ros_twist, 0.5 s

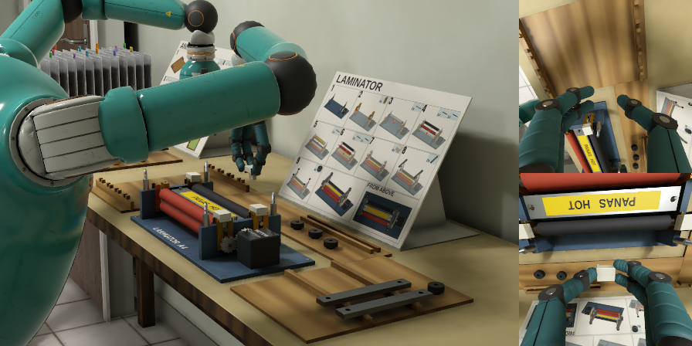R 507 16 926, 1 0 -100, 1 100 0, 22, tips 0 -19 145, 12 19 146, -12 20 146. L 521 262 953, -1 0 -100, 96 -27 -1, 32, tips 0 25 145, 12 -24 147, -12 -24 147. Base. Camera -274 -1378 1308, 48 84 -24, 87 -50 0

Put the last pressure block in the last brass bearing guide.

right_twist: {linear: {x: -0.160, y: 0.163, z: -0.004}, angular: {x: 0.02, y: -0.01, z: 0.00}}
right_gripper: {position: 0.006}
right_thumb: {thumb_x: 0.000, thumb_y: -0.004, thumb_z: 0.000}
right_index: {index_x: 0.000, index_y: 0.004, index_z: 0.001}
right_middle: {middle_x: 0.000, middle_y: 0.002, middle_z: 0.000}
left_twist: {linear: {x: 0.000, y: 0.000, z: 0.000}, angular: {x: 0.00, y: 0.00, z: 0.00}}
left_gripper: {position: 0.032}
left_thumb: {thumb_x: 0.000, thumb_y: 0.000, thumb_z: 0.000}
left_index: {index_x: 0.000, index_y: 0.000, index_z: 0.000}
left_middle: {middle_x: 0.000, middle_y: 0.000, middle_z: 0.000}
cmd_vel: {linear: {x: 0.000, y: 0.000}, angular: {z: 0.000}}
